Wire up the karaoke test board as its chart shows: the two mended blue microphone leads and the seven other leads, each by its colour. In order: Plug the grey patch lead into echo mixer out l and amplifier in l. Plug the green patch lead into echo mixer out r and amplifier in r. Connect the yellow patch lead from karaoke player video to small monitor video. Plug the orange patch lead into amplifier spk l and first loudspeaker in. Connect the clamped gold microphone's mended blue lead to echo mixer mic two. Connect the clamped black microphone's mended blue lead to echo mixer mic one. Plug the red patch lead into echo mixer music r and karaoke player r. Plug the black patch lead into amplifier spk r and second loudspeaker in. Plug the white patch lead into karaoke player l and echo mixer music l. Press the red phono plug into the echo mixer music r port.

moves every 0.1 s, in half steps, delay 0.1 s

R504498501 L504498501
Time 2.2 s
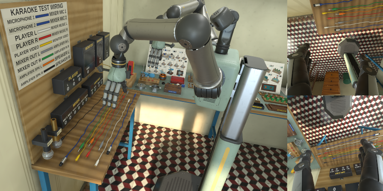C529 R529602553501600500464500407126t500425645i523574647m500574647r477574647e587520604 L482611452500600501537499593126t500576645i523426647m500426647r477426647e540525404

R504496501 L504494501
R501488501e497490500 L501486501e497488503
R501476501e497476500 L501474501e494476503
R504466501e497466500 L504464501e496464502
R504456501e499460499 L504456501e499458504
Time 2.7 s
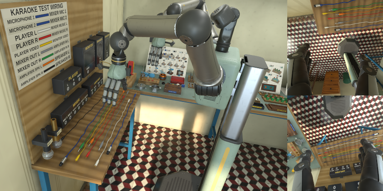C529 R529599553501600500464500407126t500425645i523574647m500574647r477574647e587518604 L481607452501600501537499593126t500576645i523426647m500426647r477426647e540522404

R504446501e501456496 L504448501e500454506
R504448501e500456497 L504448501e500456506
R503456500e499460499 L501454501e496458504
R503462500e497462500 L501460501e496460504
R501460501e499460499 L501458501e497458503
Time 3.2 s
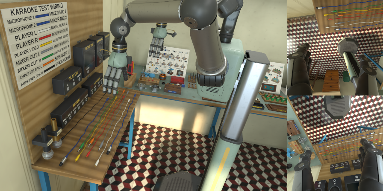C529 R529586553501600500464500407126t500425645i523574647m500574647r477574647e588506603 L482594452500600501537499593126t500576645i523426647m500426647r477426647e540511404

R503460503e497460500 L504460501e496460502
R504460501e497460500 L504460501e496460502
R504458501e497460500 L504458501e497460503
R504458501e499460499 L504456501e497458503
R504458501e497460500 L504456501e497458503
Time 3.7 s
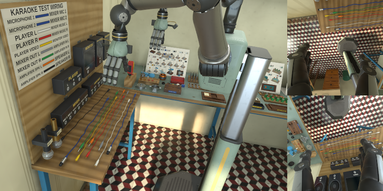C529 R529574553501600500464500407126t500425645i523574647m500574647r477574647e588494603 L482583452501600501537499593126t500576645i523426647m500426647r477426647e540499404

R504458501e497460500 L503456500e496458504
R503460500e497460500 L501458501e496460504
R503460500e497462500 L503462503e494460503
R503458503e499460499 L504458501e497458503
R503458503e499460499 L504458501e497458503
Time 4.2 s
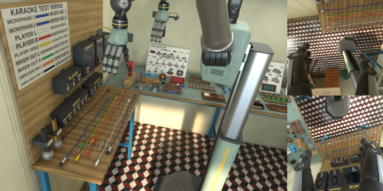C529 R529563553501600500465500407126t500425645i523574647m500574647r477574647e588483603 L481572452501600501537499593126t500576645i523426647m500426647r477426647e540488404

R504464501e496462502 L504462501e496462502
R504472501e492466503 L504470501e492466500
R504482501e494478503 L503482500e492478500
hold
hold
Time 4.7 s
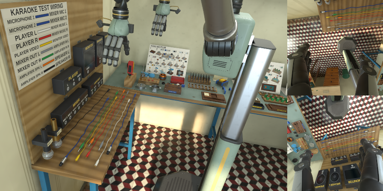C529 R530556553501600500464500407126t500425645i523574647m500574647r477574647e587474604 L482565452501600501537499593126t500576645i523426647m500426647r477426647e539479403

hold
hold
R504498501
Li500499500r500499500
Li500493497r500493497
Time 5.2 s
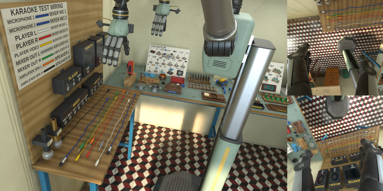C529 R529556553501600500464500407126t500425645i523574647m500574647r477574647e587474604 L482565452501600501537499593126t500576645i523426647m500426647r477426647e540479403

L503498503i500486493r500486493
Li500482490r500482490
Li500480487r500480487
Li500485489r500485489
Li500490492r500490492
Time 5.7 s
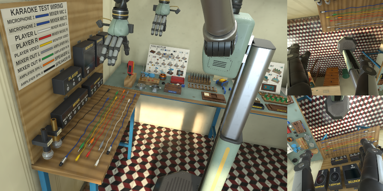C529 R529556553501600500464500407126t500425645i523574647m500574647r477574647e587474604 L481565452501600501537499593126t500576645i523404635m500426647r477404635e539479404

hold
hold
Ri500501499r500501499
Ri500508497r500508497
Ri500517492r500517492
Ri500524486r500524486
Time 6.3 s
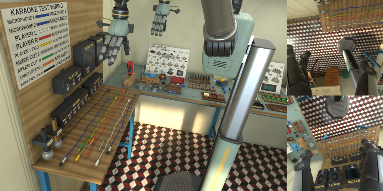C529 R529556553501600500464500407126t500425645i523578645m500574647r477578645e587474604 L481565452501600501537499593126t500576645i523398629m500426647r477398629e540479403

Ri500519488r500519488
Ri500513490r500513490
hold
hold
hold
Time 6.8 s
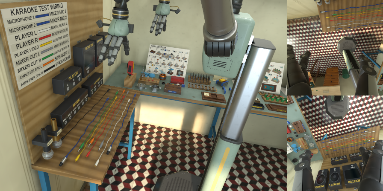C529 R529556553501600500464500407126t500424645i523602630m500574647r477602630e587474604 L481565452501600501537499593126t500576645i523398629m500426647r477398629e540479403

hold
R501502499499498501500
R498508493499494501500
R492514488497488503500e480514504
R488520481493484505500e472522510
R486526474492480506500e468528514
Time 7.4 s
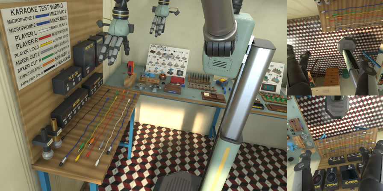C529 R528558551499600498471498404126t500424645i523602629m500574647r477602629e585475604 L482565452501600501537499593126t500576645i523398629m500426647r477398629e540479404

R483530465490476507500e464534513
R480534460489474509500e460542514
R480536451485472511500e454550517
R479538443482468513500e451558520
R479536437479468516500e454566520
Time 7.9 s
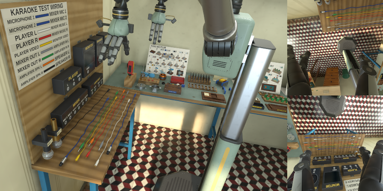C529 R521568539493599485495485401126t500424645i523602629m500574647r477602629e575485608 L481564452500600501537499593126t500576645i523398629m500426647r477398629e540479404

R479532432477470517500e454574520
R480526430474472519500e457578520
R480522427471474522500e460584520
R481516426470476524500e462592517
R481508429471480525500e468594517
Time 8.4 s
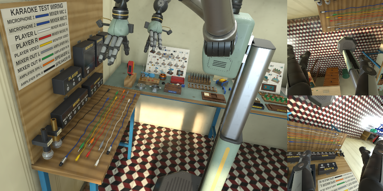C529 R514576518483590460526465410126t500424645i523602629m500574647r477602629e562505613 L481564452500600501537499593126t500576645i523398629m500426647r477398629e540479403

R480500436471486525500e474596514
R479494443470490524500e482594513
R478490453470494524500e489594509
R477486463473500524500e493594507
R476484470474504522500e497590506
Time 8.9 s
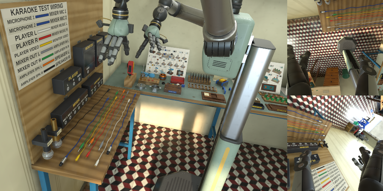C529 R507574501470571436545451425126t500424645i523602629m500574647r477602629e556530616 L481565452501600501537499593126t500576645i523398629m500426647r477398629e540479403

R476484478477506519500e501582501
R477486487481508518500e506576503
R477486495484508515500e507568498
R480488501486510512500e508562500
R485492505488510510500e511550500
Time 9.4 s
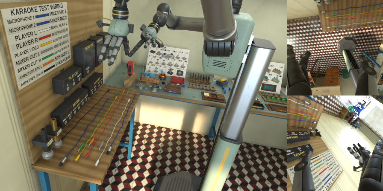C529 R499570497455552427548445432126t500424645i523602629m500574647r477602629e556551617 L481565452501600501537499593126t500576645i523398629m500426647r477398629e540479403

R487492505490508507500e510540501
R492494506493506507500e510534501
R496496504496504504500e506520500
Re501506499
hold
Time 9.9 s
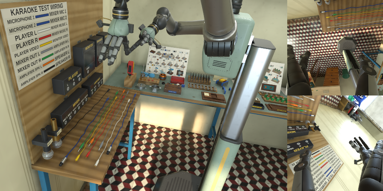C529 R496569498448544427547443432126t500424645i523602629m500574647r477602629e558561617 L481565452501600501537499593126t500576645i523398629m500426647r477398629e540479403

hold
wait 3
R507498504
hold
hold
hold
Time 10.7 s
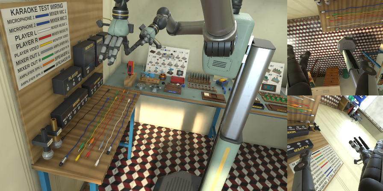C529 R496569498448544427547443432126t500424645i523602629m500574647r477602629e558561617 L481564452501600501537499593126t500576645i523398629m500426647r477398629e540479403

hold
R501498501499502501500
R500496503
R497496506497504503500e504520496
R493496507496506504500e507532495
R491498510495508506500e510538495
R486496515493510507500e514544494
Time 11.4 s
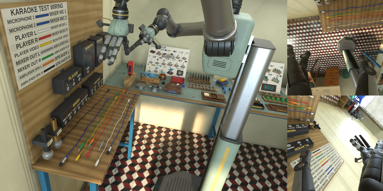C529 R495568499445542428546443432126t500424645i523602629m500574647r477602629e559565616 L481564452501600501537499593126t500576645i523398629m500426647r477398629e540479403

R482496519492514506500e517550491
R478500526492516506500e521556489
R477506533492518506500e526562486
R475510542493522505500e532568486
R474516552496526504500e536568482
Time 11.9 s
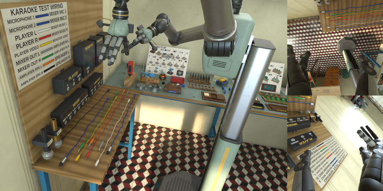C529 R488568505434534433540440430126t500424645i523602629m500574647r477602629e564579614 L481565452501600501537499593126t500576645i523398629m500426647r477398629e540479403

R476526562497530503500e543572480
R477534572497532500500e550574478
R482544581500532497500e556572475
R488558590501534493500e563570473
R497570598504538490500e568566470
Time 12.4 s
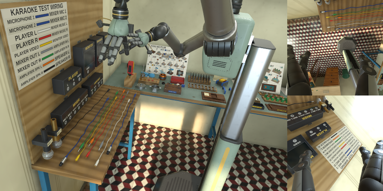C529 R480577524418532453520439423126t500424645i523602629m500574647r477602629e577598608 L481565452501600501537499593126t500576645i523398629m500426647r477398629e540479403

R507580604508538486500e572562469
R519590610509538481500e575556466
R531598611512536478500e578552466
R545602607513534474500e578544466
R559604604513534471500e581536466
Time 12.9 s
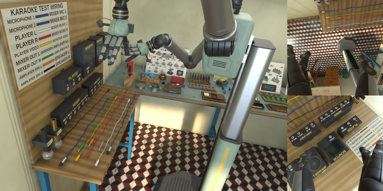C529 R483602553414548485483445419126t500424645i523602629m500574647r477602629e598615600 L482565452501600501537499593126t500576645i523398629m500426647r477398629e540479403

R572604599514532470500e579530467
R583604596514530467500e578526468
R589596587514526467500e571518470
R594588578514522467500e568512473
R598580568511520467500e564506475
